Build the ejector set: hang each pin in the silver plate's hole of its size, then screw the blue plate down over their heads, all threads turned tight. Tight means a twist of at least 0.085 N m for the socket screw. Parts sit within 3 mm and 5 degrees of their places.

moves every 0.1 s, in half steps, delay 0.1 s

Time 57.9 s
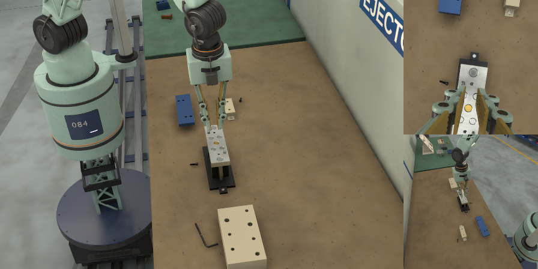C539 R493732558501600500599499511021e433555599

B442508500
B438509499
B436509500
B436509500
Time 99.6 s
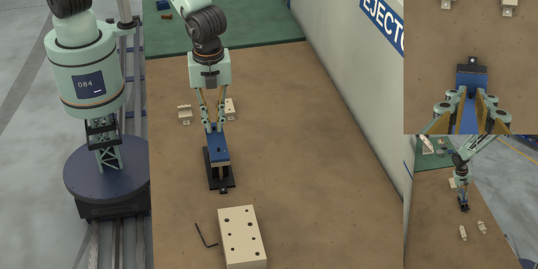C539 R493737559500600500599500513018e432581630

R500500500500420500500
R500500500500420500500
R500500500498420500500
R500500500498420500500
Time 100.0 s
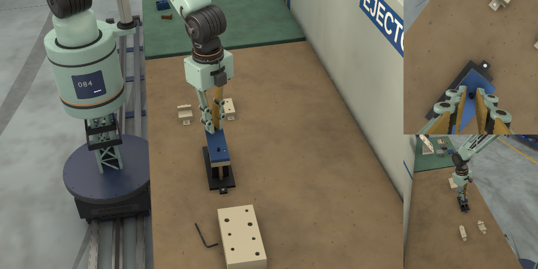C539 R493737559500600500575500567018e432581630

R500500500500420500500
R500500500500420500500
R500502500500420500500
R500500500500420500500
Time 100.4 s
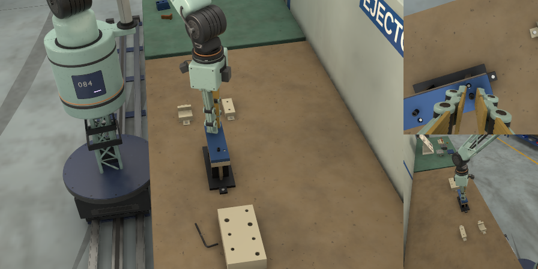C539 R493737558500600500524500597018e432581630

R500500498500420500500
R500500500500420500500
R500500500500420500500
R500500500500420500500
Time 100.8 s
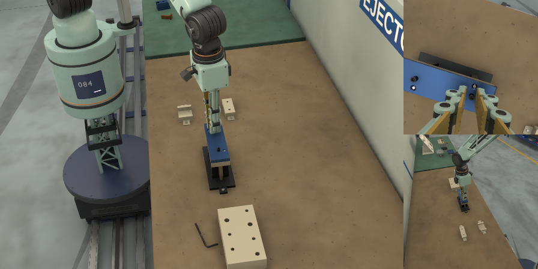C539 R493737559500600500465500594018e432581630

R500500500498420500500
R500500500498420500500
R500500502500420500500
R500500500500424500500
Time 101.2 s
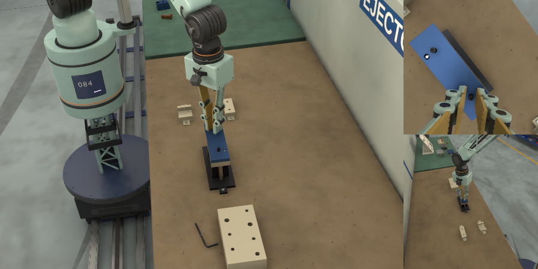C539 R493737559500600500418500558018e432581630

R500500500500452500500
R500500500
hold
hold
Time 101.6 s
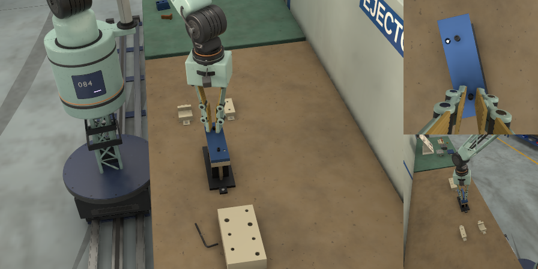C539 R493737559500600500403500524018e432581630

R500500500500500500482
hold
hold
hold
hold
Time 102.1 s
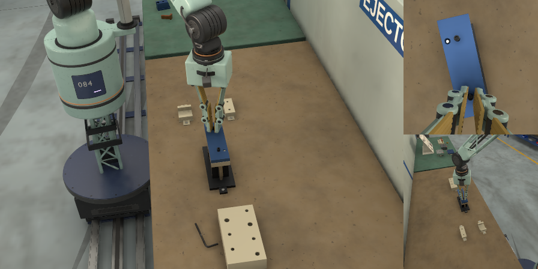C539 R493737559500600500403500524009e432581630

hold
R500500500500506500500
R500500500500534500500
R500500500500564500500
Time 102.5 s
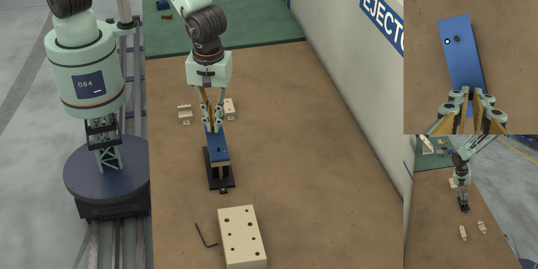C539 R493737559500600500403500526008e432581630

R500500500500578500500
R500500500500582500500
R500500500500582500500
R502500500500582500500
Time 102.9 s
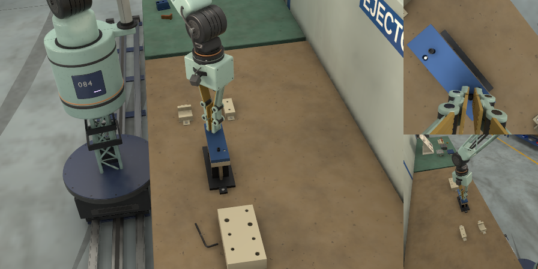C539 R493737559500600500430500571008e432581630

R502500500500580500500
R502500498500580500500
R502500498500580498500
R502500498500580498500
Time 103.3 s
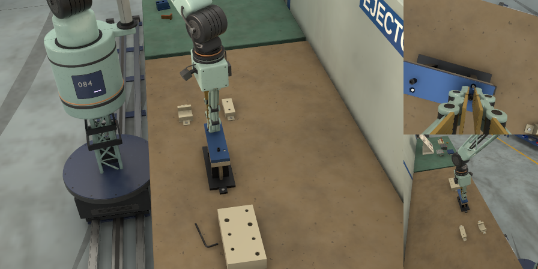C539 R493737559499600500483500599008e432581630

R502500498500580500500
R502500498500582500500
R502498498500582500500
R502498498498582498500
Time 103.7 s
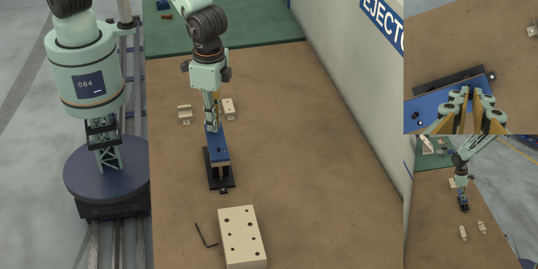C539 R493737559499600500542500591008e433581630

R501498496500580498500
R501498496500580498500
R501498496500580500500
R501498496498580500500
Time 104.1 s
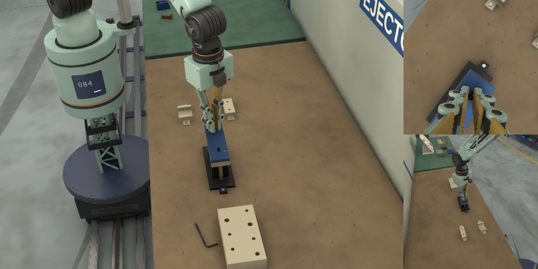C539 R493737559500600501586499551008e432581630

R501498496498582500500
R499498496500582498500
R499498496500582500500
R499498496498580500500
